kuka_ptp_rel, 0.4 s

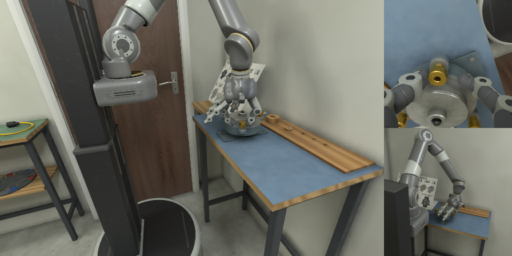R joints -15 39 -47 127 -104 -51 -42, 463 -135 89, 8 17 -98, -92 40 -1, 37, tips 0 -37 178, 30 125 157, 0 24 178, -30 125 157. Torso joints 866. Camera 175 -758 372, 15 90 -41, 98 -19 -7

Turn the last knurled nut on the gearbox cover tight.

PTP_REL {A1 2.90, A2 3.57, A3 0.01, A4 -6.32, A5 -0.03, A6 -4.04, A7 2.69}
GRIP(26.0)
SET_thumb({thumb_x 0.0, thumb_y 3.6, thumb_z -1.4})
